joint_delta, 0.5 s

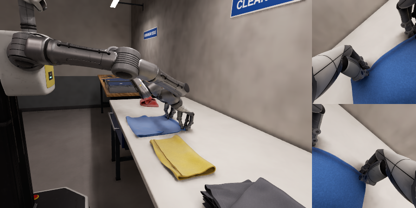R joints 78 40 -97 52 -101 34 -138, 816 -208 838, 0 0 -100, 100 0 0, 1, tips 17 39 134, 23 55 136, 6 57 136, -11 52 132. L joints 91 14 -123 63 63 -37 97, 807 -21 838, 1 0 -100, -100 0 -1, 0, tips 17 -40 135, 26 -54 136, 6 -55 136, -11 -52 132. Torso joints 732. Base. Camera 310 -1114 1227, 33 91 -24, 94 -33 3

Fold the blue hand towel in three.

R504506495515491502515499t504531487i498482492m499490495r500500500 L502503501509495496507500t504468485i494518491m500510495r500500500 B500500500
